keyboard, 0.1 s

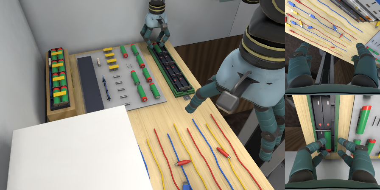R 52 509 778, -1 100 0, -95 -1 -31, 26, tips 19 -21 131, 19 21 131, -19 22 131, -19 -21 131. L 146 293 218, 0 100 0, -73 0 68, 112, tips 19 66 131, 19 -66 131, -19 -66 131, -19 66 131. Base. Camera 561, 0 73 69, 100 0 0

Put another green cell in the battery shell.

R> a22 f2
